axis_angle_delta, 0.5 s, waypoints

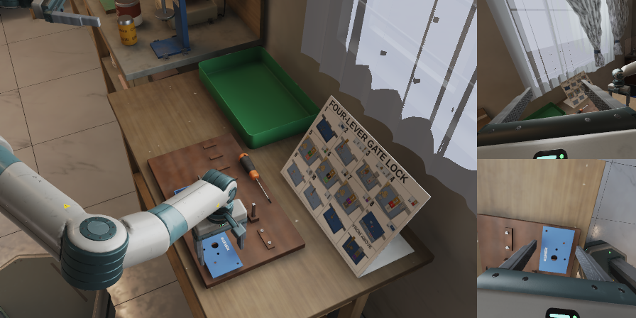R 414 -645 67, 0 1 -100, -92 38 0, 102. L 556 -101 512, 56 -83 -7, -83 -55 -12, 128. Base. Camera -51 -1135 1125, 51 47 -72, 67 -74 0

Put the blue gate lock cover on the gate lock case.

right position: -0.3 -0.6 -2.2
left position: 0.0 0.0 0.0; rotation: 0.08 0.99 0.07 0.1
base: 0.0 0.0 0.0
